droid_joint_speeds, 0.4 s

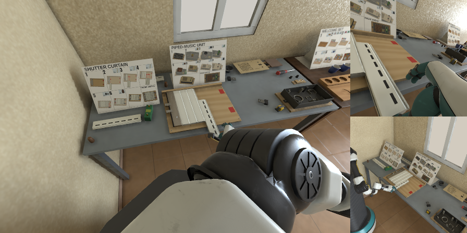R joints -51 37 96 -51 -52 150, 168 -521 823, 41 -23 -88, 18 -93 33, 72, tips 15 3 125, 23 90 126, 6 90 126, -10 40 66, -21 39 60. Torso joints 449. Base. Head -42 54. Camera 42 -54 1542, 44 -39 -81, -67 -74 0

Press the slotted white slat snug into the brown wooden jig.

[0.48, 0.08, -0.27, 0.32, 0.14, -0.36, 0.25, 0.000, 0.000, 0.000, 0.000, 0.000, 0.000, 0.000, 0.000, 0.000, 0.000, 0.000, 0.000, 0.000, 0.000, 0.000, 0.000, 0.000, 0.000, 0.000, 0.00, 0.00]
